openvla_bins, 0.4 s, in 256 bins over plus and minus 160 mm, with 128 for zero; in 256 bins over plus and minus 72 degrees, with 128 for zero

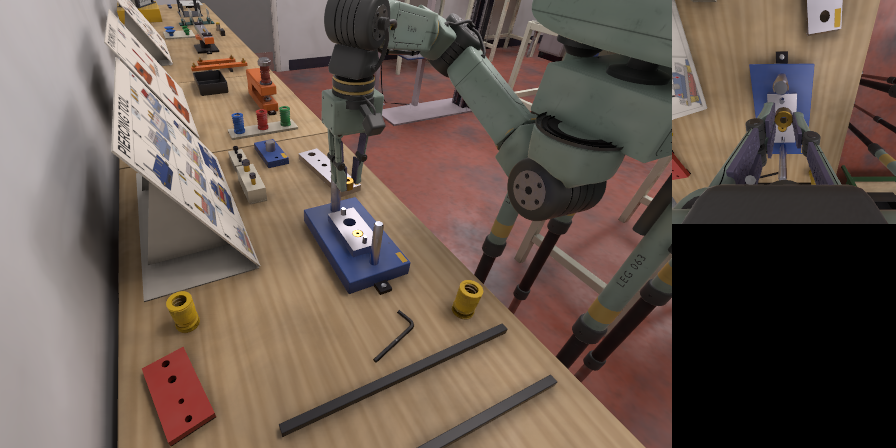R 21 -88 641, -3 76 64, 91 -24 33, 22. Base. Camera 477, 3 -77 -64

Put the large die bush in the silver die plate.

130 166 138 128 128 128 0 128 128 128
